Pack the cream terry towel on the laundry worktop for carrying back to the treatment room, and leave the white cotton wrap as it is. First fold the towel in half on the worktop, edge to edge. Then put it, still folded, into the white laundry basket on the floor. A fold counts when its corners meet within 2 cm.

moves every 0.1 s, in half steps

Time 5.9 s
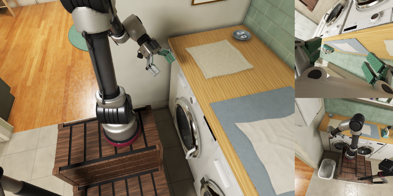C552 R512641405559556442566508575112

R500498498500500500496
R505500510506506500500
R514506529516514499489
R524512550528524498500
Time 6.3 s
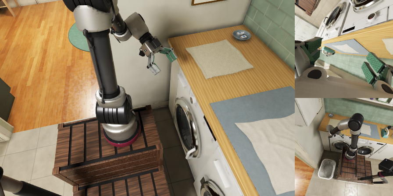C552 R515642409556560443571502571108

R531516566538532497482
R536518573542536497500
R538518577544536496493
R539518579544536496500
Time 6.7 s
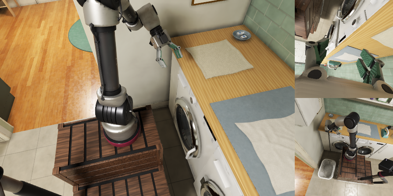C552 R522646425543575450586482547086

R537518579544536494493
R537520581544536494500
R537518579544536496493
R539518579546534496500
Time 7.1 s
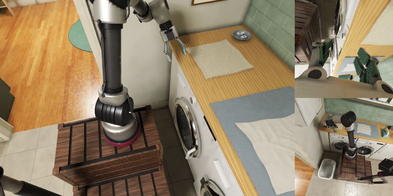C552 R531651442534587463594469515072

R539516579546534496493
R537518581546536496500
R537518581546536496494
R537516581544536494500
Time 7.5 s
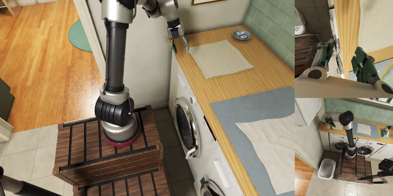C552 R539655459530594483592467480058

R539516579544536494493
R539516579546536496500
R537516579546536496493
R537516579546538496500
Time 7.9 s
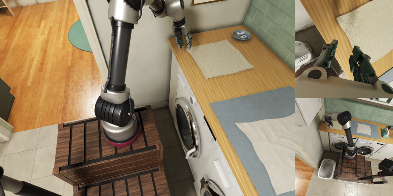C552 R548660475532595504581475448044

R537516581546536494494
R537516579544536494500
R534514577544534496497
R529510566538530497500
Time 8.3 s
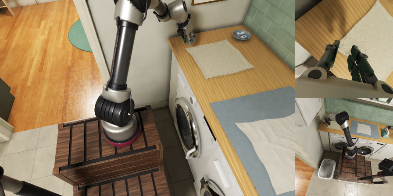C552 R556664492538590522564492423034

R522508548530522498500
R510502529520512496500
R503498510
R498496500504500500500
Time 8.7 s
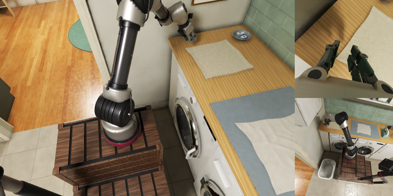C552 R559665497542586529557500418034

hold
R498496498500500500500
hold
hold
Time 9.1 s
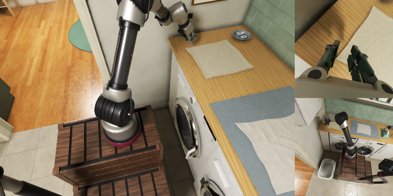C552 R559665497541586529557500418034

R502512494
R505538490
R507552489
R503548494
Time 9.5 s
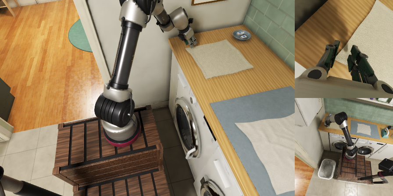C552 R560673496541586529557500418034

R502536494
R500530494
R500520496
hold
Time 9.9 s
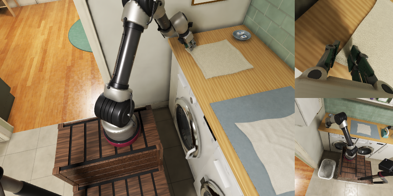C552 R560677496542586529557500418034

hold
R500510498500500500491
R502508494
R505506490500500500490
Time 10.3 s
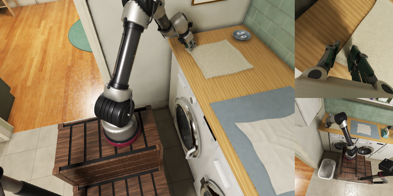C552 R561677495542586529557500418027

R507506487500500502490
R507506489500500502490
R507506487
R505506488500500500493
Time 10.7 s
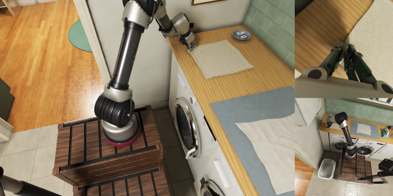C552 R562678494541586529557500418011

R505506490500500500493
hold
R502504496500502500495
hold
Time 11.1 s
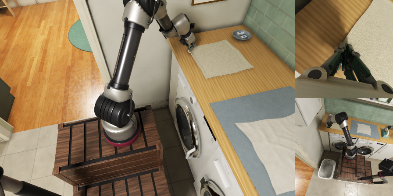C552 R562678493541586529557501418003

R500504496
R500500494
R503478488500502500500
R504450480500506500500
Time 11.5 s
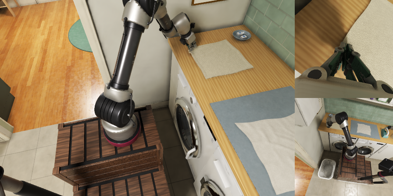C552 R563675492542586529556501417003

R507420467500510500500
R508404455498514500500
R513404443498518500500
R517410432498524500500
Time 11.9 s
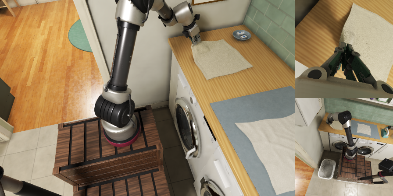C552 R565658482544586524547501412003

R520420422498528502500
R521432412498530502500
R524454402498534502500
R526476396498536502500
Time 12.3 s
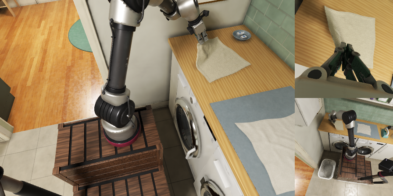C552 R570647464547587514527501404003

R526506396498536502500
R524530400498536502500
R523552408498532502500
R519564418498528502500
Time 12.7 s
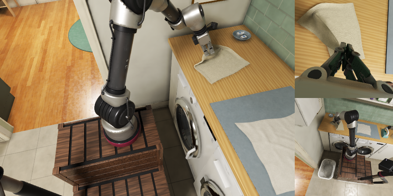C552 R575655444547588502504500400003

R513568435498522502500
R508564449500518500500
R505556463500512500500
R504546474500508500500
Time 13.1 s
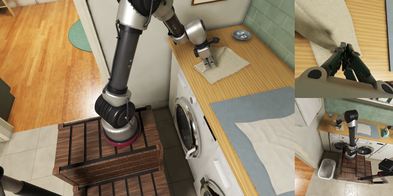C552 R577668435546589496493500400003

R501526484
hold
hold
hold
hold
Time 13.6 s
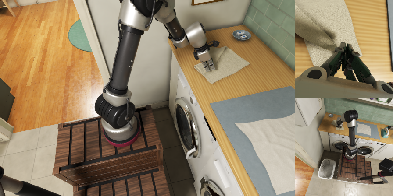C552 R577671434546589496492500400003

hold
R500494496
hold
R498494496502502500500
hold
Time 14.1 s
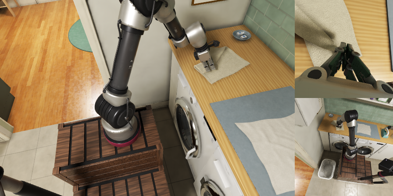C552 R577670434546588496492500400003

hold
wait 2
R504500480
R509504463
R512506453
